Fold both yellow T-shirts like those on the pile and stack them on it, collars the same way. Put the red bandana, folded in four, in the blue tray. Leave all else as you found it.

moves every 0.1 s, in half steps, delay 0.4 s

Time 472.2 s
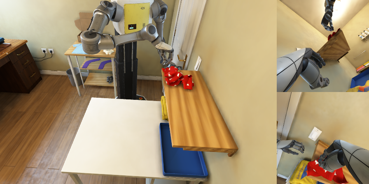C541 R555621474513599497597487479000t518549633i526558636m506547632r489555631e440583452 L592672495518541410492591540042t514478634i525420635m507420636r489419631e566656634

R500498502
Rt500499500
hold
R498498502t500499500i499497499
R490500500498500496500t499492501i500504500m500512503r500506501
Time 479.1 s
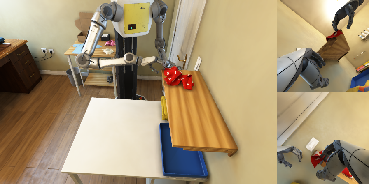C541 R548640478571569491569428490043t514520634i524581636m507578635r489582631e409636492 L592672495518541410492591540042t514478634i525420635m507420636r489419631e566656634

hold
hold
R498500504494498500500
R498500506486496497500
R498500508482496497500
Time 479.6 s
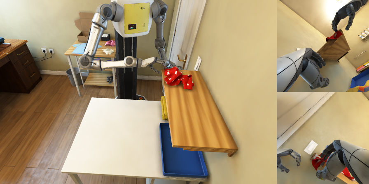C541 R549640479578562490562422492044t514520634i524581636m507580635r489582631e411643501 L592672495518541410492591540042t514478634i525420635m507420636r489419631e566656634

R498500508480494497500
R496500506478492497500
R496500506476492497500
R496502508474492497500
R496502508472492497500
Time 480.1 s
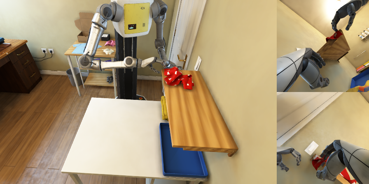C541 R549640480579560486561421501045t514520634i524581636m507581635r489582631e410643501 L592672495518541410492591540042t514478634i525420635m507420636r489419631e566656634

R496504506470492497500
R496504506470490497500
R498504506470490497500
R498506506468490497500
R498506506468490497500
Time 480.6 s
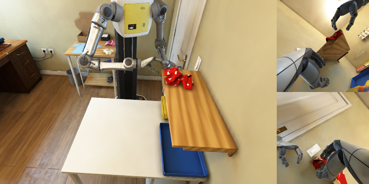C541 R548641481581554478558422524045t514520634i524581636m507581635r489582631e409642500 L592672495518541410492591540042t514478634i525420635m507420636r489419631e566656634

R500506504468490497500
R502506502466490496500
R502508502466490496500
R504508502468490497500
R504508502468490497500e512502497
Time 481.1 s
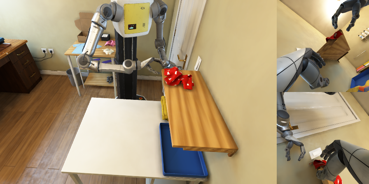C541 R548642481585544471553431550045t514520634i524581636m507581635r489582631e408640499 L592672495518541410492591540042t514478634i525420635m507420636r489419631e566656634

R506508504468490497500e514504497
R508508504470490497500e514500493
R512506503472490497500e517498487
R514506503472492497500e519498485
R516506503480494497500
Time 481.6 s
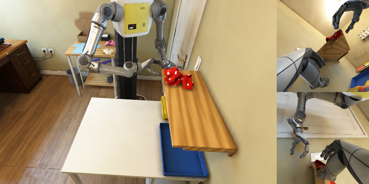C541 R549644481589532467545448573045t514520634i524581636m507581635r489582631e410640497 L592672495518541410492591540042t514478634i525420635m507420636r489419631e566656634

R518502503490496500500
R520498501
R518498501
R516498501
R514498503
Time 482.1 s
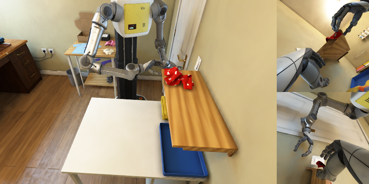C541 R553646482592522468538465585045t514520634i524581636m507581635r489582631e414640495 L592672495518541410492591540042t514478634i525420635m507420636r489419631e566656634

R508498502
hold
hold
hold
hold
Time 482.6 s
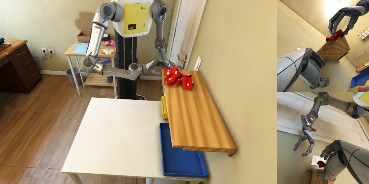C541 R557646481592522468538465586045t514520634i524581636m507581635r489582631e418640493 L592672495518541410492591540042t514478634i525420635m507420636r489419631e566656634

Rt501504500i500495499m500497500r500497500
R498498500t501505500i500494499m500495500r500495500
R496496498t501505500i500494500r500495500
R496496498t501504500i500496500m500495500r500495500
R496496500t501504500i500496500m500495500r500495500
R496496500t501504500i500495500m500495500r500495500
R496496498t501504500m500495500r500495500
Rt501504500i500496500m500495500r500495500
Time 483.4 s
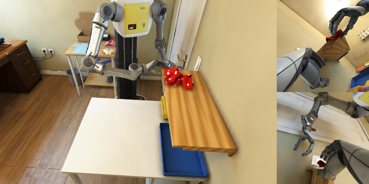C541 R557645481592522468538465586035t514525634i524576635m507577635r489577631e419640492 L592672495518541410492591540042t514478634i525420635m507420636r489419631e566656634

R498496498t501504500i500495500m500495500r500495500
R496496500t501504500i500495500m500495500r500495500
Rt501504500i500495500m500495500r500495500
R498498502t501504500i500495500m500495500r500495500
Rt501504500i500495500m500495500r500495500
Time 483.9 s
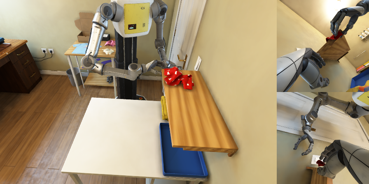C541 R557645480592522468538465586023t515530634i524569635m507569635r489570631e418640492 L592672495518541410492591540042t514478634i525420635m507420636r489419631e566656634

Rt501504500i500495500m500495500r500495500
Rt501504500i500495500m500495500r500495500
Rt501504500i500494500m500495500r500495500
Rt501504500i500494500m500495500r500495500
Rt501504500i500494499m500495500r500494500
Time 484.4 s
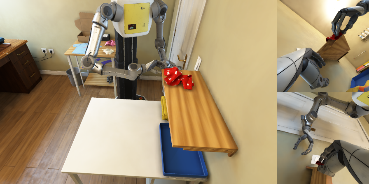C541 R556645480592522468538465586009t516537634i524562636m507561635r489562631e418639492 L592672495518541410492591540042t514478634i525420635m507420636r489419631e566656634

Rt501505500m500495499r500494499
Rt501506500m500496499
Rt502517494i497490496m499494497r500495498
Rt504532486i495482492m498488494r500493497
Rt506543476i493475487m498484491r500491496
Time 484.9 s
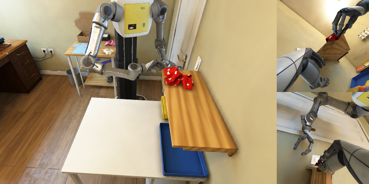C541 R556644480592522468538465586000t517540635i525554636m507555636r489557633e418639492 L592672495518540410492591540042t514478634i525420635m507420636r489419631e566656634

Rt506542477
Rt506541477
Rt505540478
Rt505540478
Rt505540478m499486492
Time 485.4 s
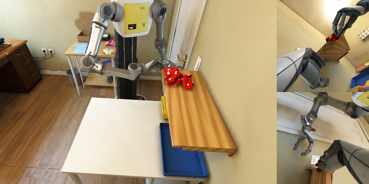C541 R556644480592522468538466586000t517543635i525553635m505552636r489555632e418639492 L592672495518540410492591540042t514478634i525420635m507420636r489419631e566656634

R498500500t505540478
R496494510t505540478
R495486520t505540478
R495478522502502500500t505540478
R497472520506504500500t505540478
R497470514514506501500t505540478
R500468506520508503500t505540478
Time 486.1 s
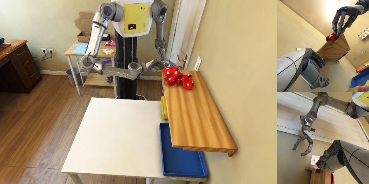C541 R556644481592522468538466586000t517544634i525553635m506552636r489552631e417639492 L592672495518541410492591540042t514478634i525420635m507420636r489419631e566656634

R500466500524510503500t505539478
R500464498526512503500t505539478
R500464498526514503500t505539478
R500462498528514505500t505539478
R500460498530514505500t505539478
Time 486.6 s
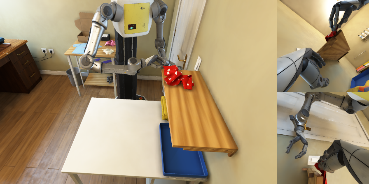C541 R556637484590528466543457579000t517544634i525553635m506552636r489547629e416637490 L592672495518540410492591540042t514478634i525420635m507420636r489419631e566656634

R500456496530514505500t505539478
R500454494530514503500t505539478
R500454494530514503500t505539478
R498452492530514499500t505538478
R499450488530516497500t505538478
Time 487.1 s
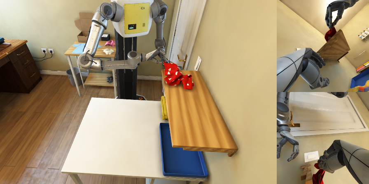C541 R556629483585539464553443562000t518545634i525553635m506552636r489547629e415633486 L592672495518540410492591540042t514478634i525420635m507420636r489419631e566656634

R499450484530516495500t505538478
R501448480530514493500t505538478
R501448476528514493500t505538478
R501448474526514493500t505538478
R499450472526514495500t505538478
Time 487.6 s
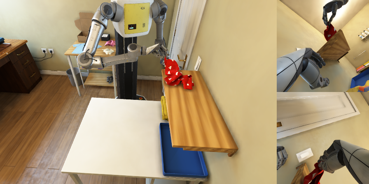C541 R556616480579551466561428534000t518545634i525553636m506552636r489547629e417629481 L592672495518541410492591540042t514478634i525420635m507420636r489419631e566656634

R499452472526514495500t505538479
R499454472524512495500t505538479
R501456474520512495500t505538478
R501460474518510495500t505538478
R499464476516510497500t505538479
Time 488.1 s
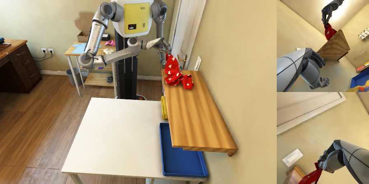C541 R556605474578555470559420510000t518545634i525554636m506551636r489547629e421629479 L592672495518541410492591540042t514478634i525420635m507420636r489419631e566656634

R499468480514508497500t505538479
R499474486512506499500t505538479
R498486494506504498500t505538479
Rt505538479
Rt505538479
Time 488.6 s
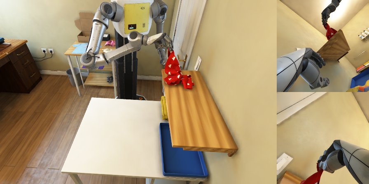C541 R556594466578557474556418489000t518545634i525554636m506551636r489547629e425626475 L592672495518541410492591540042t514478634i525420635m507420636r489419631e566656634

R500496502t505538479
Rt505538479
Rt505538479
Rt505538479
Rt505538479
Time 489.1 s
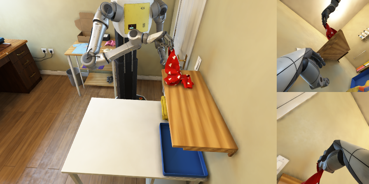C541 R556591464578558475555418483000t518545634i525554636m506551636r489547629e427626474 L592672495518541410492591540042t514478634i525420635m507420636r489419631e566656634

R498494502t505538479
R496488498500502498500t505538479
R492478490498506496500t505538479e500492496
R491470486498508494500t505538479e502492494
R489462481496508492500t505538479e504494494
R489458479496508492500t505538479e508498496
R487450475494510492500t505538479
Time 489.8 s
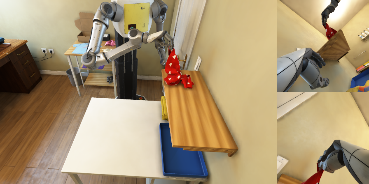C541 R556590464578557475555418483000t518545634i525554636m506551636r489547629e427625474 L592672495518541410492591540042t514478634i525420635m507420636r489419631e566656634

R487446475494512490500t505538479
R485444473495512488500t505538479
R485442471495512488500t505538479
R485440469493514488500t505538479
R485440469493514488500t505538479
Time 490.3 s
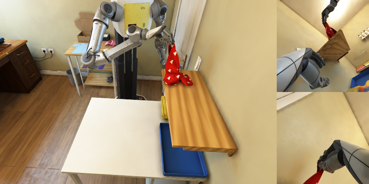C541 R554580458579551467548414481000t518545634i525554636m506551636r489547629e428623472 L592672495518541410492591540042t514478634i525420635m507420636r489419631e566656634

R485442471495512488500t505538479
R485444471494512490500t505538479e517488487
R485446473494512490500t505538479e517488489
R487450475494512490500t505538479e518490491
R489454479494510490500t505538479e520494493
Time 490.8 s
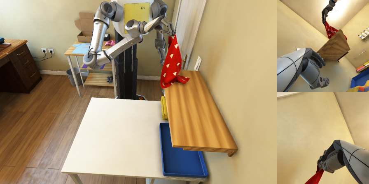C541 R550565449580541455536409481000t518545634i525554636m506551635r489547629e432622471 L592672495518541410492591540042t514478634i525420635m507420636r489419631e566656634

R491462482496508492500t505538479e518496495
R491468486496508494500t505538479
R492474490496506494500t505538479
R496484496498504496500t505538479
R498492500t505538479
